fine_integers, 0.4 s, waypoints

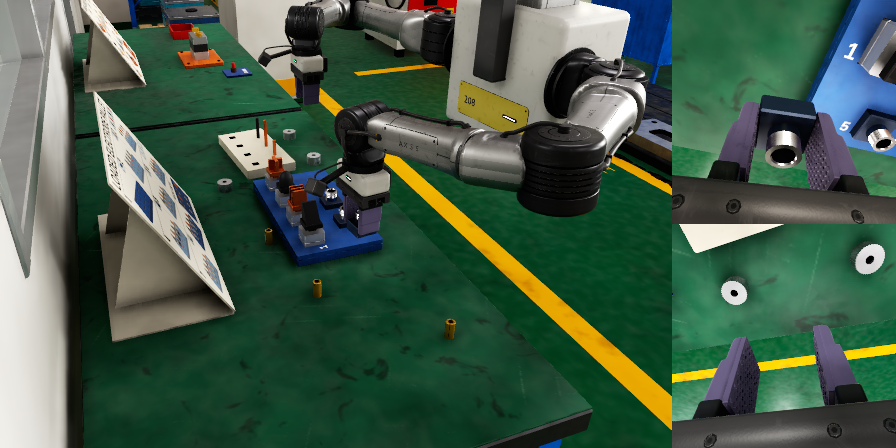R 320 -390 150, 0 0 -100, -14 -99 0, 46. L 467 117 98, 0 0 -100, -2 -100 0, 40. Base. Camera 951 906 630, -42 -76 -51, -88 48 0
31999,-39016,14959,31304,-2140,14,4553,46678,11735,9801,-31394,349,-22,3959,0,0,0

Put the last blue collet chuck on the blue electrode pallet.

32012,-39019,14944,31310,-2139,24,4553,43115,-2658,10105,-31351,1274,26,2969,-2,3,-1
